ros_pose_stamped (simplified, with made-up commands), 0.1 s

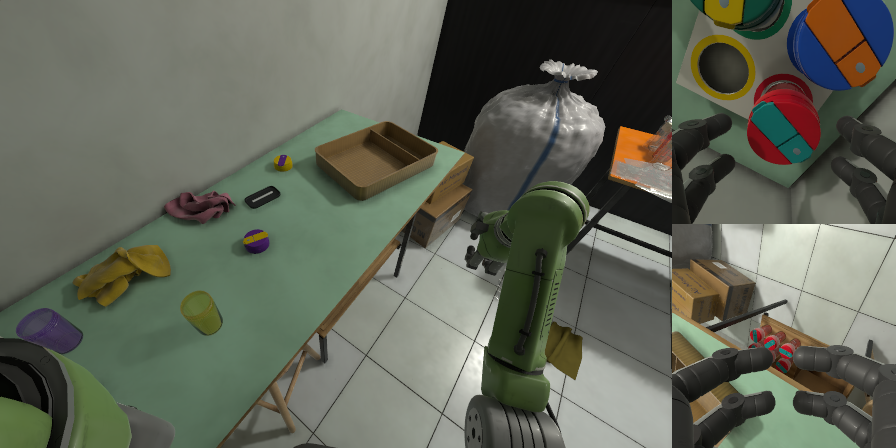R 552 -242 212, 50 -5 -87, -85 20 -49, 13, tips 18 -15 131, 18 14 131, -18 14 130, -18 -15 131. L 114 843 162, 0 9 -100, -100 -7 -1, 80, tips 19 48 146, 18 -48 146, -18 -49 147, -18 48 147. Base. Camera 111 15 708, 68 10 -73, 14 -99 0
right_pose: {position: {x: 0.5524, y: -0.2419, z: 0.2119}, orientation: {x: -0.606, y: 0.752, z: -0.180, w: 0.185}}
right_gripper: {position: 0.0132}
right_thumb: {thumb_x: 0.0184, thumb_y: -0.0148, thumb_z: 0.1306}
right_index: {index_x: 0.0184, index_y: 0.0144, index_z: 0.1309}
right_middle: {middle_x: -0.0184, middle_y: 0.0140, middle_z: 0.1303}
right_ring: {ring_x: -0.0184, ring_y: -0.0147, ring_z: 0.1308}
left_pose: {position: {x: 0.1138, y: 0.8427, z: 0.1622}, orientation: {x: -0.729, y: 0.683, z: 0.030, w: 0.032}}
left_gripper: {position: 0.0804}
left_thumb: {thumb_x: 0.0187, thumb_y: 0.0480, thumb_z: 0.1463}
left_index: {index_x: 0.0184, index_y: -0.0484, index_z: 0.1463}
left_middle: {middle_x: -0.0184, middle_y: -0.0485, middle_z: 0.1466}
left_ring: {ring_x: -0.0184, ring_y: 0.0482, ring_z: 0.1465}
base: {forward: 0.0000, left: 0.0000, turn_left: 0.000}

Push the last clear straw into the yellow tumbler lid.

right_pose: {position: {x: 0.5523, y: -0.2424, z: 0.2117}, orientation: {x: -0.606, y: 0.753, z: -0.179, w: 0.186}}
right_gripper: {position: 0.0134}
right_thumb: {thumb_x: 0.0184, thumb_y: -0.0147, thumb_z: 0.1307}
right_index: {index_x: 0.0184, index_y: 0.0147, index_z: 0.1310}
right_middle: {middle_x: -0.0184, middle_y: 0.0142, middle_z: 0.1305}
right_ring: {ring_x: -0.0184, ring_y: -0.0149, ring_z: 0.1310}
left_pose: {position: {x: 0.1132, y: 0.8398, z: 0.1894}, orientation: {x: -0.729, y: 0.683, z: 0.029, w: 0.030}}
left_gripper: {position: 0.0803}
left_thumb: {thumb_x: 0.0188, thumb_y: 0.0479, thumb_z: 0.1464}
left_index: {index_x: 0.0184, index_y: -0.0490, index_z: 0.1463}
left_middle: {middle_x: -0.0184, middle_y: -0.0490, middle_z: 0.1464}
